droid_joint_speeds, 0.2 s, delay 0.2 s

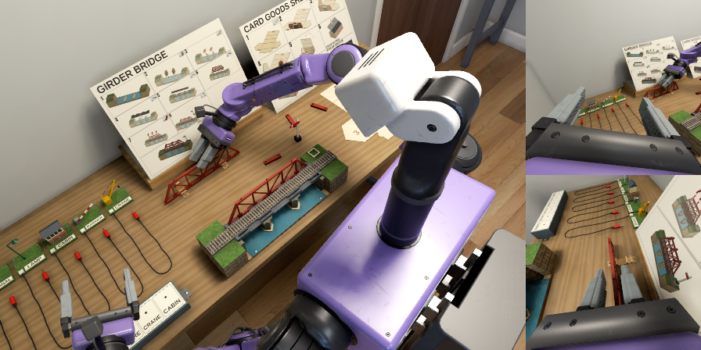R joints 107 16 39 65 32 -51 94, 641 -11 86, 11 80 -59, 99 -14 0, 28. L joints 20 0 -125 138 22 129 -101, 428 383 282, 90 -43 -9, -43 -83 -36, 94. Torso joints 739. Base. Camera -26 335 964, 45 -39 -81, -74 -66 -9

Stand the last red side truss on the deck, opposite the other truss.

[0.01, 0.00, 0.00, 0.01, 0.00, 0.01, -0.01, 0.70, 0.00, 0.00, 0.00, 0.01, 0.00, 0.00, 0.00, 0.00, 0.000, 0.000, 0.000, 0.00]
